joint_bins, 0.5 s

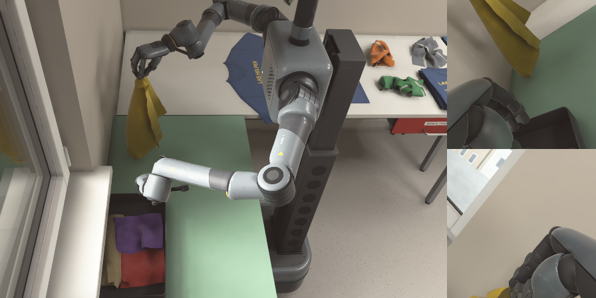R joints 44 68 -51 134 18 -50 66, 567 -59 1192, 47 23 -85, 76 40 52, 0, tips 16 37 124, 23 47 124, 6 49 125, -13 47 121. L joints 32 77 -49 102 113 -46 -58, 526 271 936, 4 -8 -100, -33 94 -9, 33, tips 17 -22 124, 26 -71 124, 6 -72 124, -15 -72 121. Torso joints 758. Base. Camera 455 1204 2133, -11 -69 -72, -99 8 8

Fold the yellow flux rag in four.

146 99 122 132 81 52 161 0 128 128 128 128 128 128 128 128 128 128 128 128 128 129 128 129 128 128 129 87 128 128 128 128 128 128 128 128 128 128 128 128 126 128 128 128
